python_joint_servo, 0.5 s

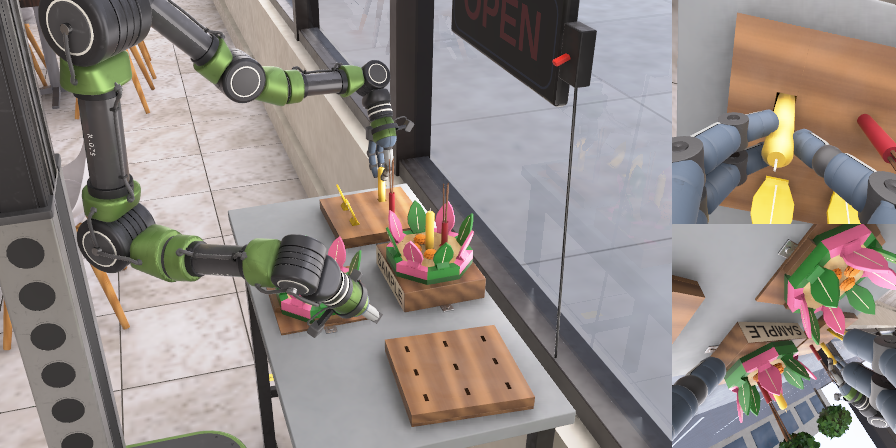R joints 38 -12 112 34 -75 -152, 427 -279 165, 25 74 -62, -69 59 42, 75, tips 0 -47 146, 12 45 147, -12 45 147. L joints 13 36 49 37 -89 82, 660 298 106, -1 5 -100, 13 -99 -5, 7, tips 0 12 145, 12 -12 147, -12 -12 147. Torso joints 767. Base. Camera 159 -1406 986, 19 85 -50, 97 -24 -4
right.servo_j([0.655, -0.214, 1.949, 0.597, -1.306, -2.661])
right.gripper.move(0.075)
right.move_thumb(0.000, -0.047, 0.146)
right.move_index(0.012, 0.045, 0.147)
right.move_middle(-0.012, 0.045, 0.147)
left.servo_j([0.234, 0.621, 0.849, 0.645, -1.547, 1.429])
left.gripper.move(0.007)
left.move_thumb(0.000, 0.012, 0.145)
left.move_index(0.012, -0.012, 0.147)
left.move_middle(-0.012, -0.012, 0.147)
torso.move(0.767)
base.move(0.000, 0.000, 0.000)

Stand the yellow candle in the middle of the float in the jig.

right.servo_j([0.704, -0.211, 1.948, 0.609, -1.328, -2.694])
right.gripper.move(0.079)
right.move_thumb(0.000, -0.049, 0.146)
right.move_index(0.012, 0.048, 0.147)
right.move_middle(-0.012, 0.048, 0.147)
left.servo_j([0.234, 0.620, 0.851, 0.645, -1.548, 1.430])
left.gripper.move(0.000)
left.move_thumb(0.000, 0.002, 0.140)
left.move_index(0.012, -0.003, 0.144)
left.move_middle(-0.012, -0.003, 0.144)
